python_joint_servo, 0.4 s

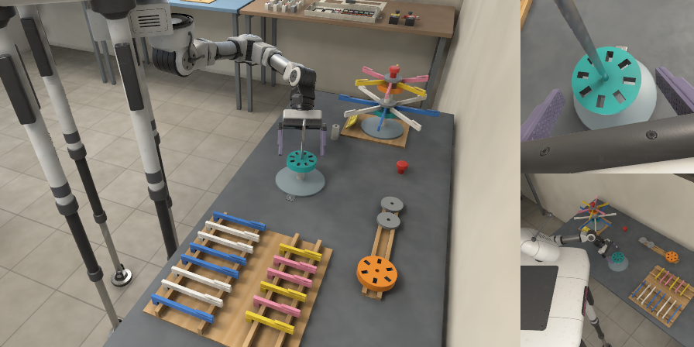R joints -43 78 93 126 80 54 32, 547 -290 895, -23 -68 -70, -95 32 0, 110. Torso joints 627. Base. Camera 186 -1162 1538, 21 76 -61, 96 -27 -1
arm.servo_j([-0.751, 1.358, 1.627, 2.207, 1.389, 0.942, 0.552])
arm.gripper.move(0.110)
torso.move(0.627)
base.move(0.000, 0.000, 0.000)

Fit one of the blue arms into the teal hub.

arm.servo_j([-0.652, 1.689, 1.550, 2.430, 1.609, 1.030, -0.292])
arm.gripper.move(0.070)
